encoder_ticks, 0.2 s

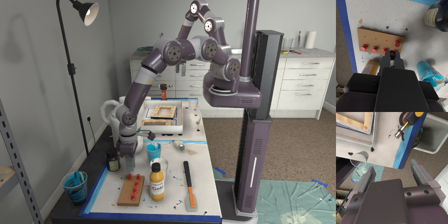R joints 44 21 20 107 0 32 -75, 321 -438 240, 1 -1 -100, 52 -86 1, 94. L joints 40 55 22 70 0 33 -34, 422 499 93, 1 1 -100, 11 -99 -1, 13. Torso joints 763. Base. Camera 151 1191 648, 15 -90 -41, -99 -15 -2
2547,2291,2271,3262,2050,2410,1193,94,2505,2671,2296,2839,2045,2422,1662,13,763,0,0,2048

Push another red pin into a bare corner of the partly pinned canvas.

2547,2291,2271,3262,2051,2410,1192,94,2473,2556,2341,2956,2046,2381,1693,0,763,0,0,2048
